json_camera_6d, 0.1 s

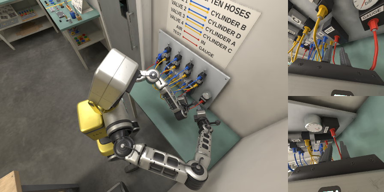R 378 89 932, 16 -51 84, 29 84 46, 25. L 300 2 983, 37 -53 76, 42 82 38, 24. Base. Camera 986, -5 -53 -84
{"right": {"position": [0.378, 0.089, 0.932], "rotation": [0.942, -0.172, -0.286, 0.292, 0.840, 0.456], "gripper": 0.025}, "left": {"position": [0.300, 0.002, 0.983], "rotation": [0.830, -0.183, -0.528, 0.421, 0.825, 0.377], "gripper": 0.024}, "base": [0.000, 0.000, 0.000]}

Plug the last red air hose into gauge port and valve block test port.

{"right": {"position": [0.376, 0.091, 0.931], "rotation": [0.943, -0.164, -0.290, 0.285, 0.848, 0.448], "gripper": 0.025}, "left": {"position": [0.296, 0.005, 0.981], "rotation": [0.830, -0.183, -0.527, 0.421, 0.825, 0.378], "gripper": 0.024}, "base": [0.000, 0.000, 0.000]}
